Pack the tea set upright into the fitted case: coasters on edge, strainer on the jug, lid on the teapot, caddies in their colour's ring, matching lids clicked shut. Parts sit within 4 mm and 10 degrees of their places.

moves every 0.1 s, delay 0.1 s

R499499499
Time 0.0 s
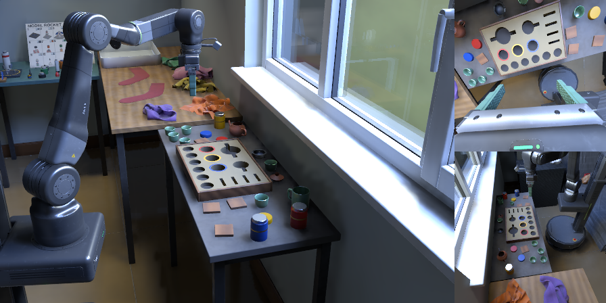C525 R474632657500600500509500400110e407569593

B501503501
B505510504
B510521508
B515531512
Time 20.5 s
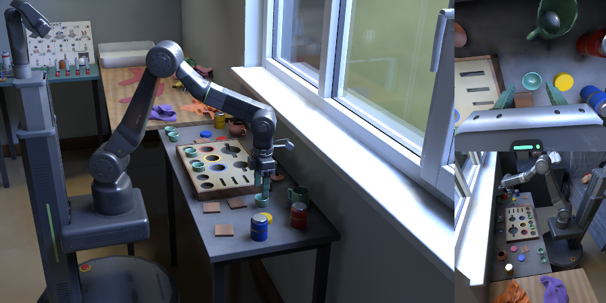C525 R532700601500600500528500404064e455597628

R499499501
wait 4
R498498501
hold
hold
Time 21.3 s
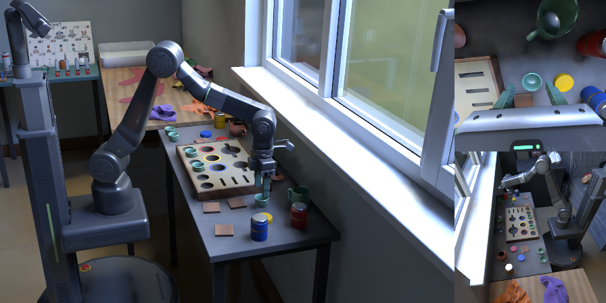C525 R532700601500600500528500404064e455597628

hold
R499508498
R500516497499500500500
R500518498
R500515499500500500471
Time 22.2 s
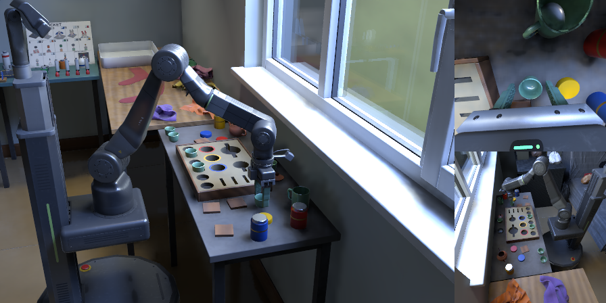C525 R533708600500600500528500404047e459600627

hold
hold
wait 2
R497490501
R493481503
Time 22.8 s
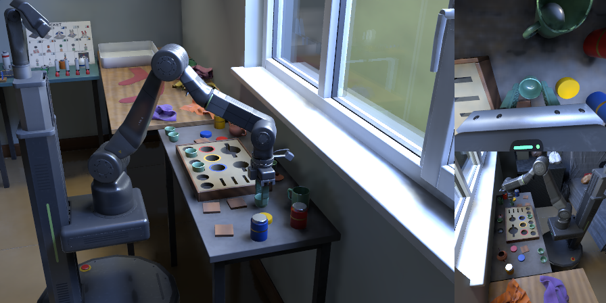C525 R532707600500600500528500404045e458599627

R478476510
R462476517
R453478521
R451484522
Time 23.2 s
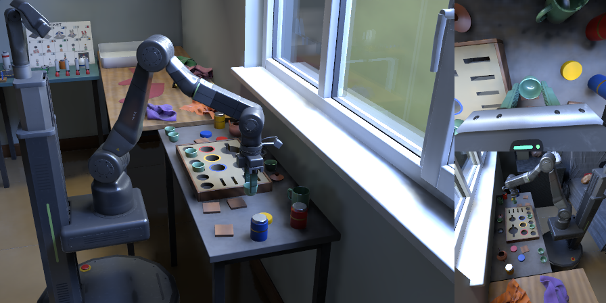C525 R518697606501600499528499404045e442591631

R450489522
R449493522
R450497522
R453502521500499500500
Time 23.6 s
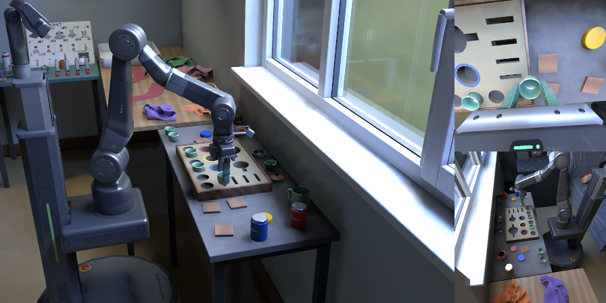C525 R496694616501600499528499404045e421584635

R467507514
R482509507
R493506503
hold
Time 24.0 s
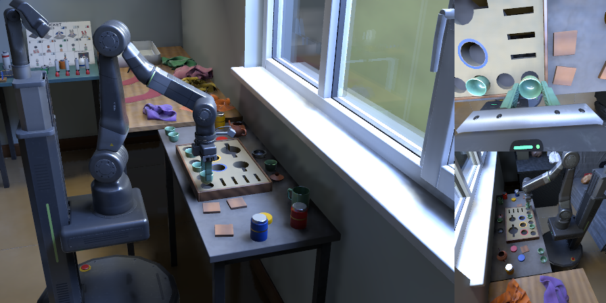C525 R486697620501600499529499404045e414583635

hold
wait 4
R501500500
hold
hold
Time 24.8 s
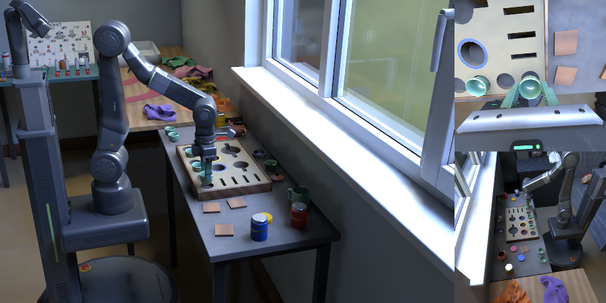C525 R487697619501600499529499404045e414583635

R500500500
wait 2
R500503500
R499507500500500501500
R499510500
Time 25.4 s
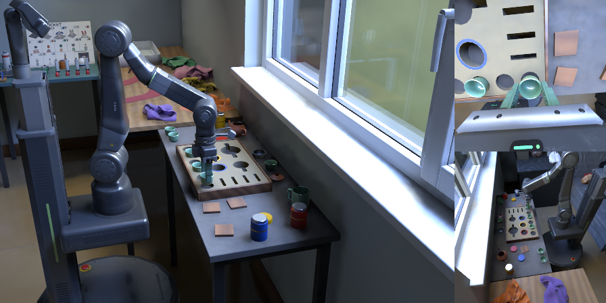C525 R487699619500600499529499404045e416583635

R499511500
R500510500
R500507500500500500510
R500503500500500500509
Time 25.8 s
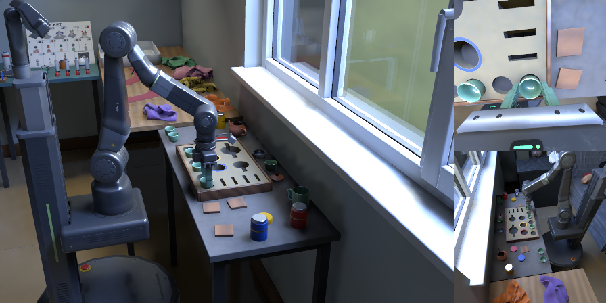C525 R487703619499600499529500404045e419584635

hold
hold
hold
hold
R500490501
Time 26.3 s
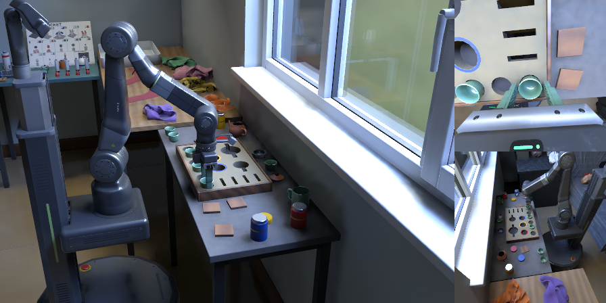C525 R487704619499600499529500404054e419584635

R502481503500500499500
R515476513501500498500
R530478525501500498510
R539484533501500497500
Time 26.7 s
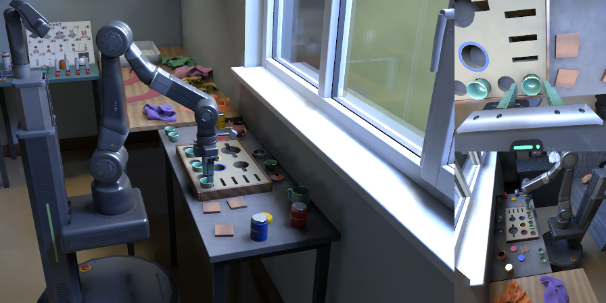C525 R491695623501600500529500404054e417583636

R542491535501500496500
R543496535502500495500
R543499535502500495500
R543500535502500495500
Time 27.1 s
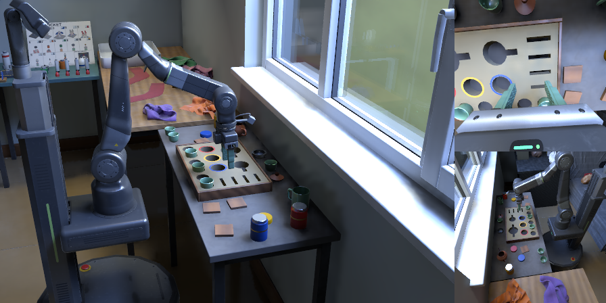C525 R510692639507600502529500404064e428586641

R543502535501500495500
R543504535501501495500
R543506534502500495500
R541510533502500495500
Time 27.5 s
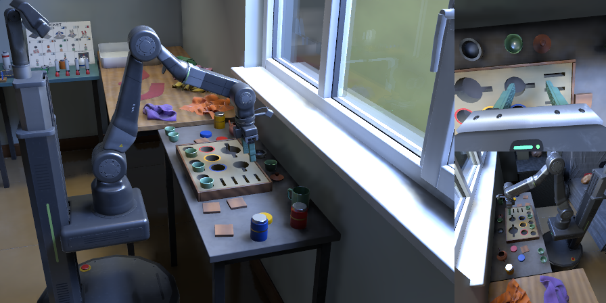C525 R529693655514599503528499404064e442591647

R538513530502500495500
R527514521501500496500
R515512510
R505506503
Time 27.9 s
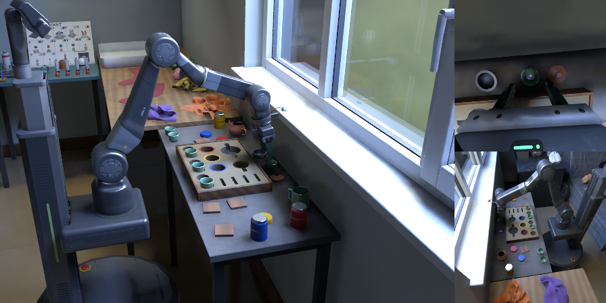C525 R543699666519598505528499404064e452597653

hold
hold
hold
hold
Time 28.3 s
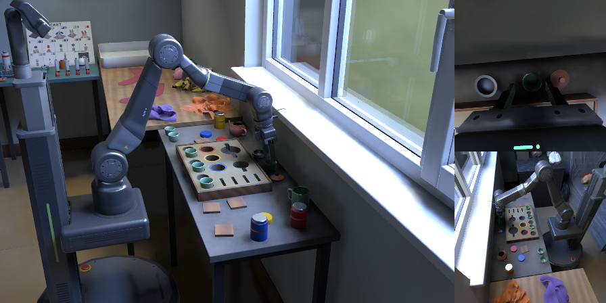C525 R544700666519598505528499404064e452597653

hold
hold
R499499499
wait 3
R500508498
R502516497
R503518498
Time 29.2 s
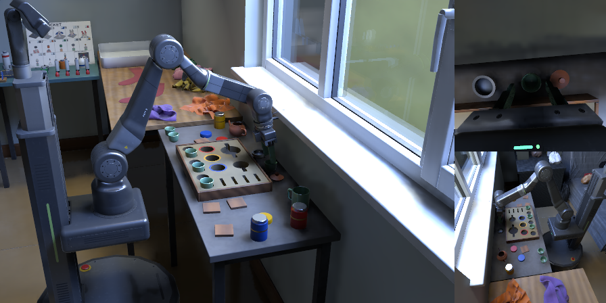C525 R544704665519598505528499404064e454598653

R502515499501500500471
R501509500
R500503500
hold
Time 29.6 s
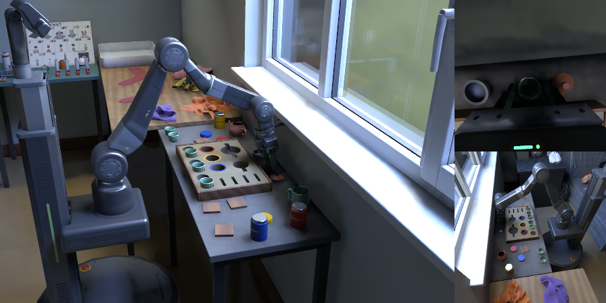C525 R545708665519598506528500404045e457600654

hold
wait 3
R498492500
R495482499
R489468496500501500500
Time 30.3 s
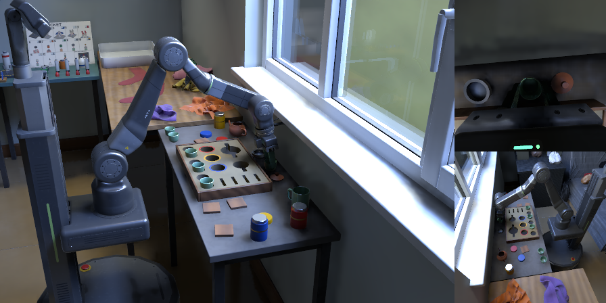C525 R545705665519598506528500404044e455598653

R482461493500504500500
R472465488500509500500
R463475483499513500500
R458484480499515500500
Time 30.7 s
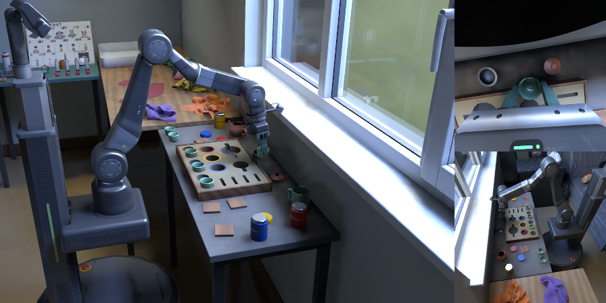C525 R533691660520598503516500401044e440590648

R457490479500516500500
R456494478500517500500
R455497478500517500500
R455500479500516500500
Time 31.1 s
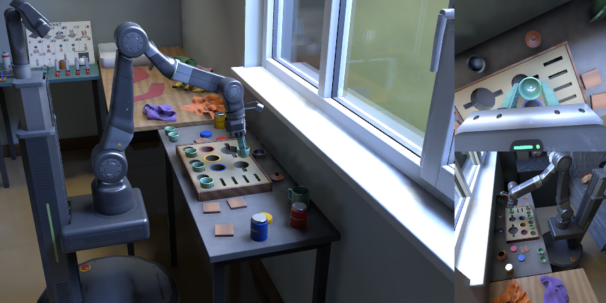C525 R514688650521598498491500400044e422585642

R455502479500516501500
R456505478500516501500
R456508478500516500500
R457512479500516500500
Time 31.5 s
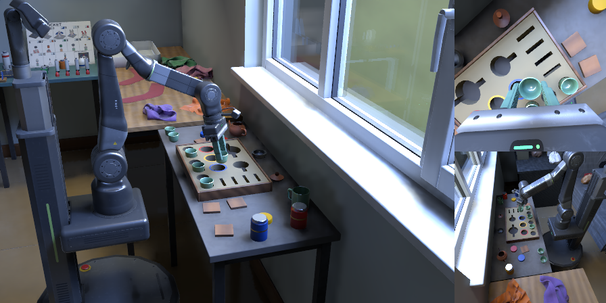C525 R495690640520598493467500406044e406582637

R461515481500515500500
R474515488500510500500
R487512494499505500500
R495507498
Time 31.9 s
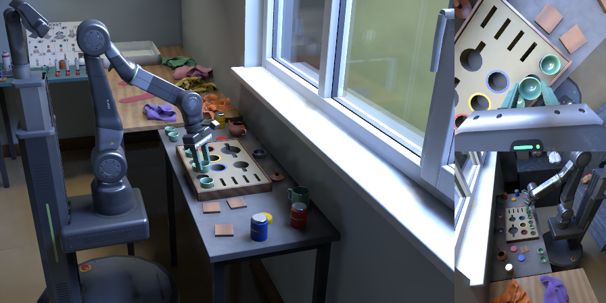C525 R482696635519598490452500412044e400582635

hold
R500500500
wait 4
R501500500
hold
hold
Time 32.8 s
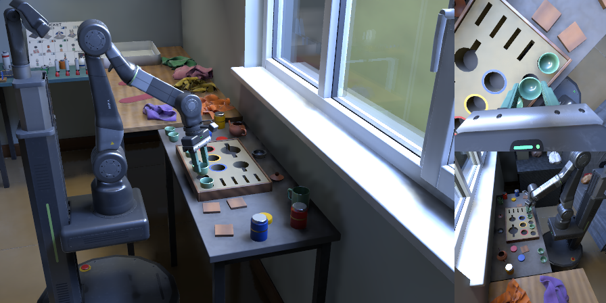C525 R483697634518598490452500412044e400582635

R500500501
hold
R500501500
R499504500501500501500
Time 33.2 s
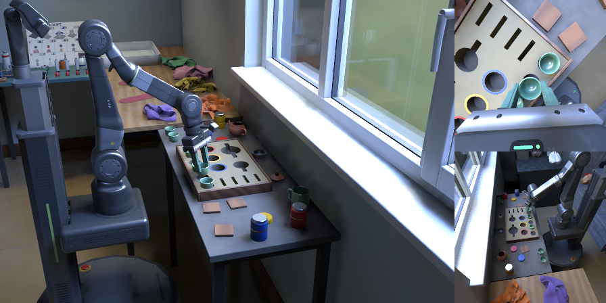C525 R483697635519598490452500412044e400582635

R499508500
R500510500
R500511500
R500509500
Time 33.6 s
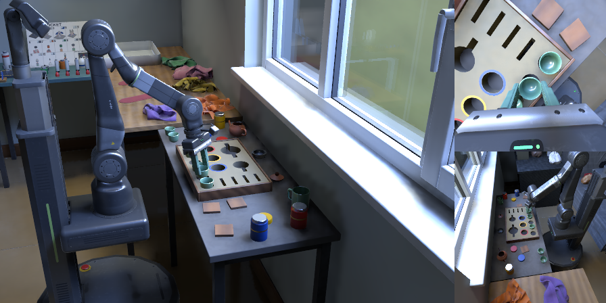C525 R482701635518598491452500412044e404582636

R500506500500500500510
R499503500
hold
hold
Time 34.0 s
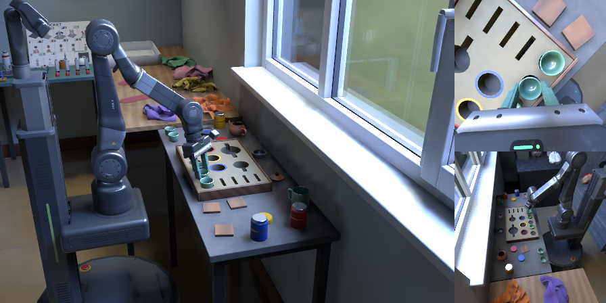C525 R483703635518598490452500412044e406582637

R500500500
hold
hold
hold
R500491500
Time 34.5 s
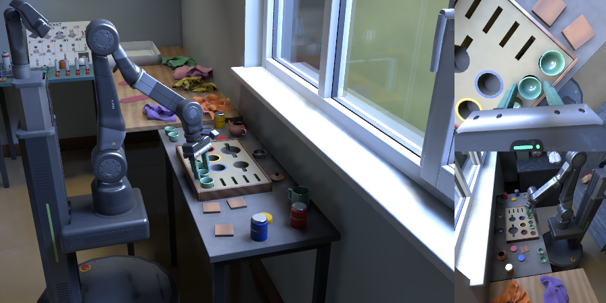C525 R482703635517598490452500412054e406582637

R499480502
R495469512
R491465524501500501500
R486473537502500502500
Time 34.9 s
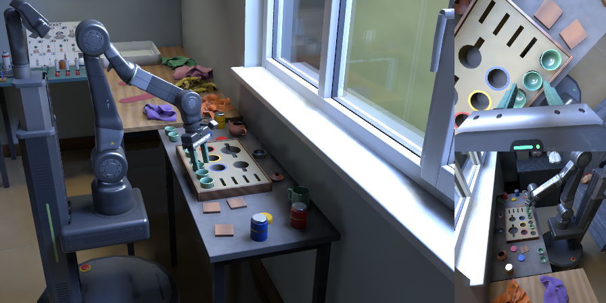C525 R480691640517598491452500412054e395582633

R483485547502500503509
R482493552501500503500
R481497553501500503500
R481499553502500503500
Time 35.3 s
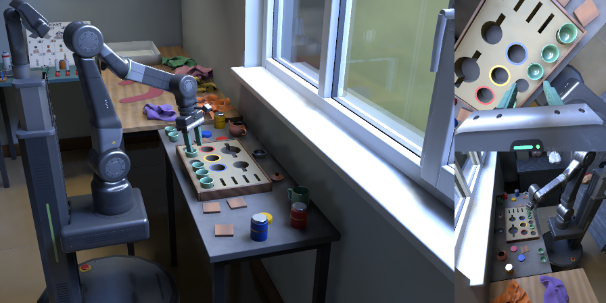C525 R472687661514599492452500412063e394582630

R481501553503500503500
R481504553502500503500
R481505553502500503500
R481506553502500504500
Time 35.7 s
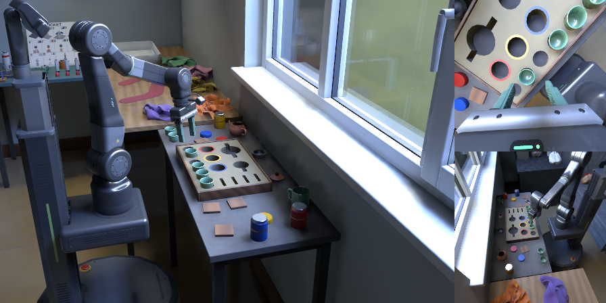C525 R464687684510599494452500412063e400582634

R481507553503500504500
R482509553503499503500
R481510553502500503500
R481511552502500503500
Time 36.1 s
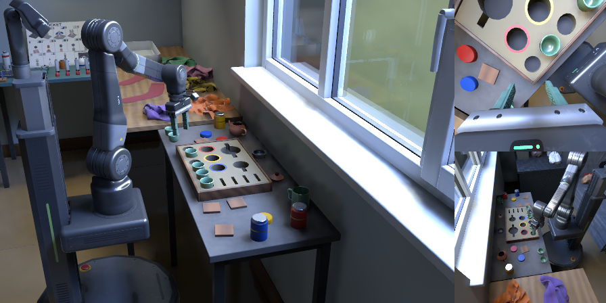C525 R455691707505600497452500412063e406583646

R482513551502500503500
R482515550502500503500
R484518547502500503500
R488517532
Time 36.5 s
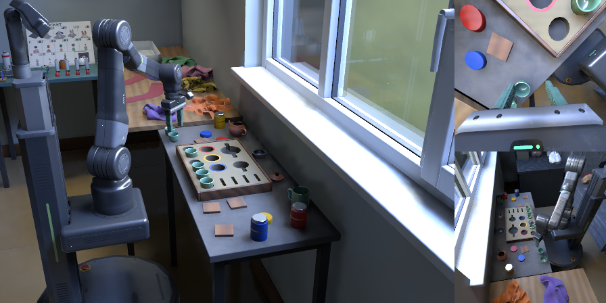C525 R447697729501600499452500412063e409586663

R494514517
R498508506501500501500
hold
hold
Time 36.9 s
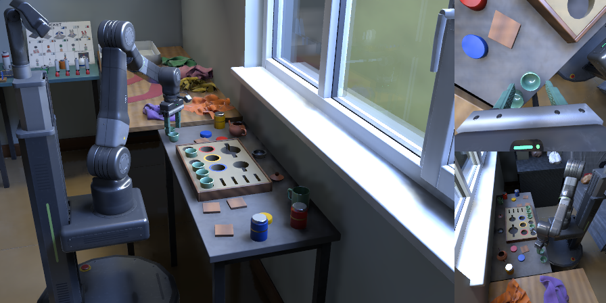C525 R446701734500600499452500412063e410588668

hold
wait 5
R500506498
R501513497
R501516498
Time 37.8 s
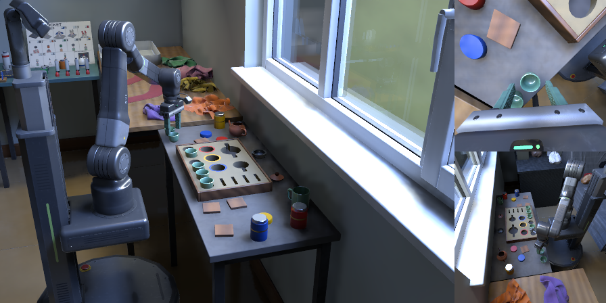C525 R446704733500600499452500412063e410588669

R500514499501500500471
R500509499
R500503499500500500500
hold
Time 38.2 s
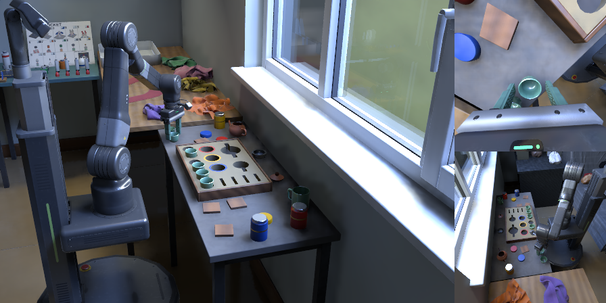C525 R446708733500600500452500412057e411589672

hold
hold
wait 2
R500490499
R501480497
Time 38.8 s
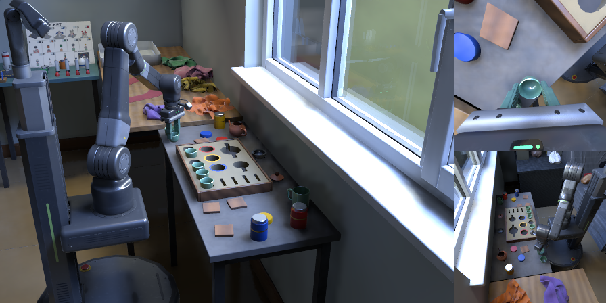C525 R446707733500600500452500412045e411589671

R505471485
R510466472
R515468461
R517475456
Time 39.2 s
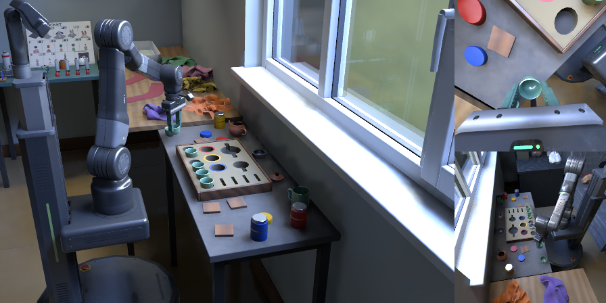C525 R450693722500600500452500412045e408585657

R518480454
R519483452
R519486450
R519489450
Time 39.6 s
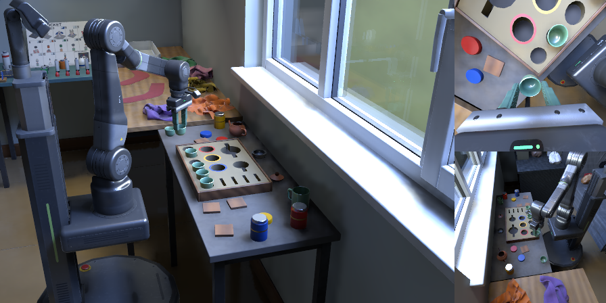C525 R458686702500600501452500412034e404582641

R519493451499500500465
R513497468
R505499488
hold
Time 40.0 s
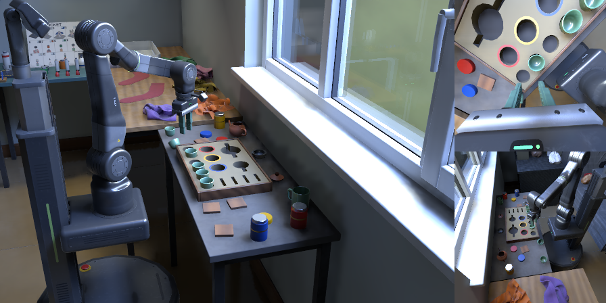C525 R464684688500600500452500412031e401582636

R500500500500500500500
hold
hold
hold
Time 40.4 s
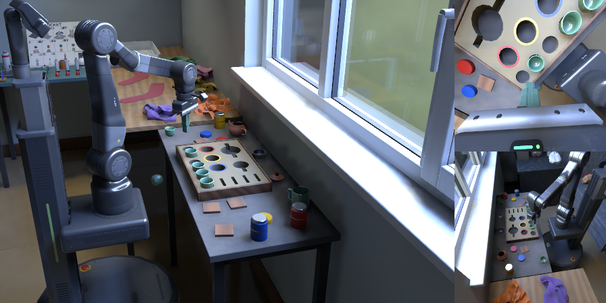C525 R464684688500600500452500412000e401582636

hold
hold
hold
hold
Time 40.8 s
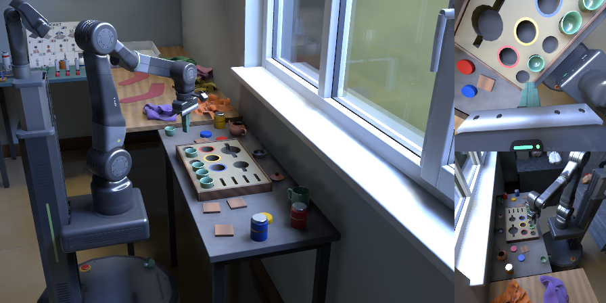C525 R464684688500600500452500412000e401582636

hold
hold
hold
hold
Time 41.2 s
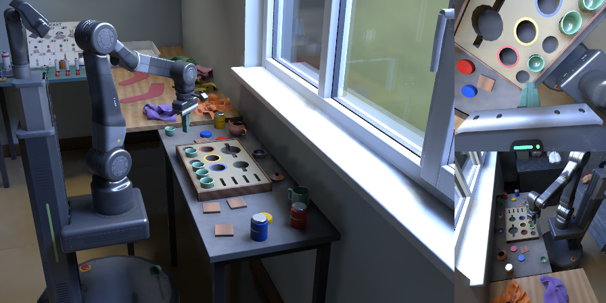C525 R464684688500600500452500412000e401582636

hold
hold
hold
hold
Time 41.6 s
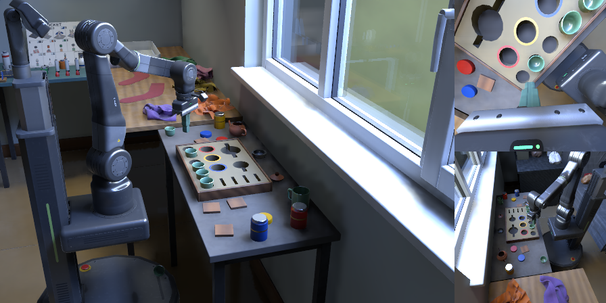C525 R464684688500600500452500412000e401582636

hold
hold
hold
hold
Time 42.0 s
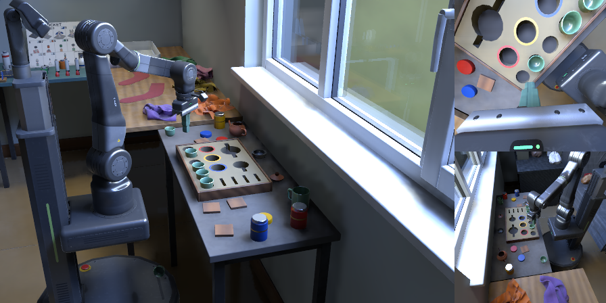C525 R464684688500600500452500412000e401582636

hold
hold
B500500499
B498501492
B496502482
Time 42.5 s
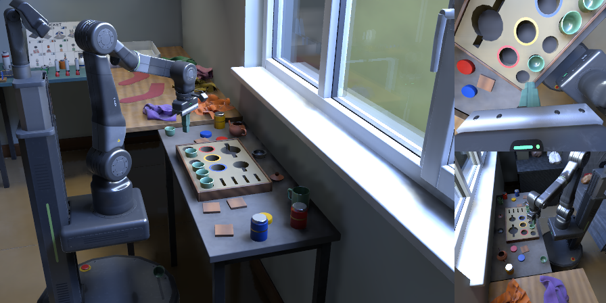C525 R464684688500600500452500412000e401582636

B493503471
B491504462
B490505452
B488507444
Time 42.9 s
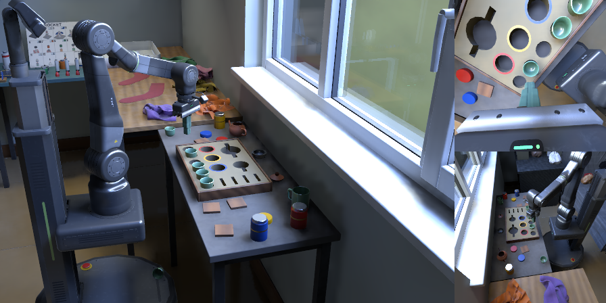C525 R466684681500600500444500417000e397582635

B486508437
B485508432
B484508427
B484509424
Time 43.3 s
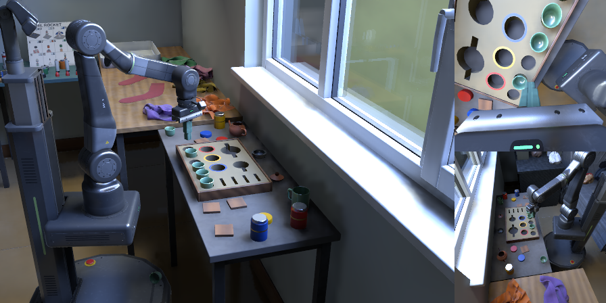C525 R467684666500600500428500430000e391582634

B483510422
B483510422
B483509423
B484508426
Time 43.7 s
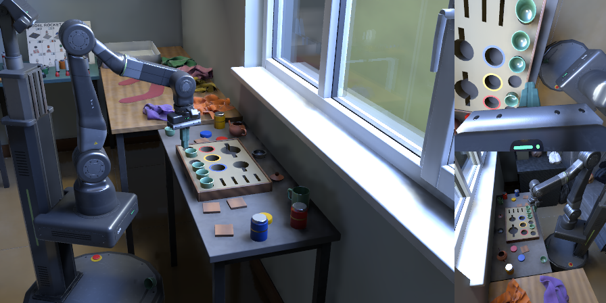C525 R465684648500600500414500449000e383582635

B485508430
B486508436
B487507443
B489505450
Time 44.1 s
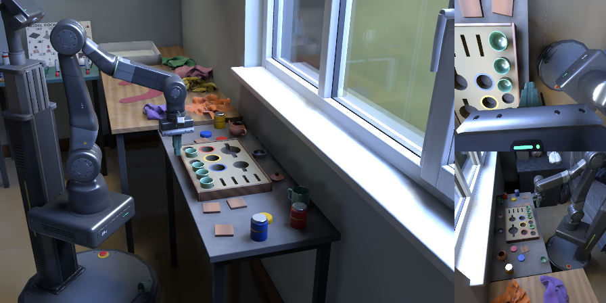C525 R459684633500600500405500468000e377582638

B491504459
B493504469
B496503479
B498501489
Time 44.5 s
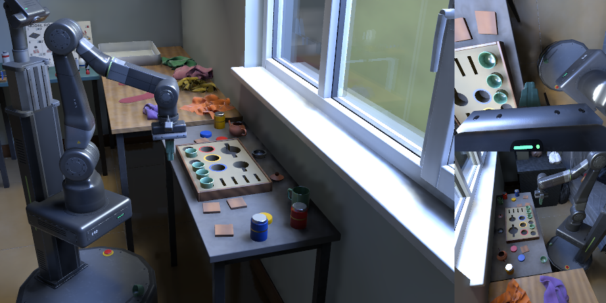C525 R455684625500600500402500480000e375582639

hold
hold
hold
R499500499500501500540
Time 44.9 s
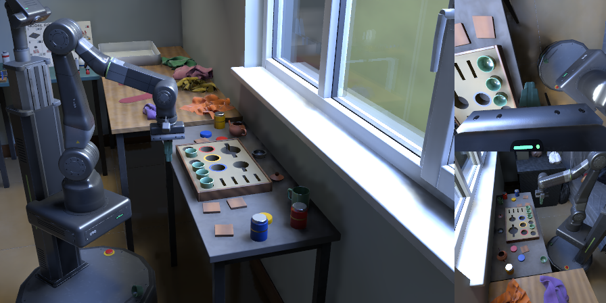C525 R455684624500600500402500481000e374582639

R498502493501505500540
R496505486503510501540
R493510477506518502540
R492514470508525502540
